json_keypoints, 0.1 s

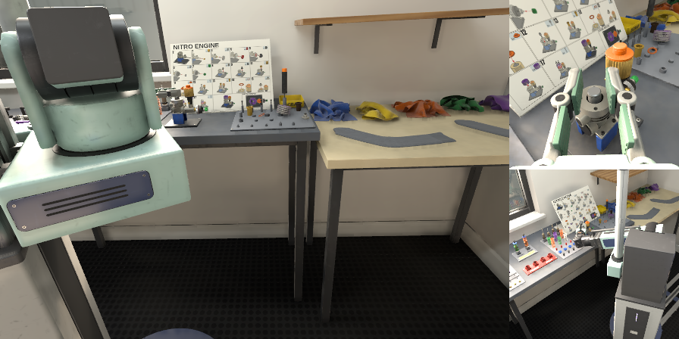R 279 525 969, 97 24 -10, 24 -97 -1, 25. Base. Camera 68 -543 1161, 39 81 -44, 89 -45 -5
{"arm": {"points": [163.2, 496.4, 980.8, 273.7, 546.9, 969.3, 284.5, 503.1, 968.7]}, "base": [0.0, 0.0, 0.000]}

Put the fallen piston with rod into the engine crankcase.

{"arm": {"points": [163.5, 502.4, 1009.9, 275.5, 547.0, 990.4, 282.7, 503.0, 983.5]}}
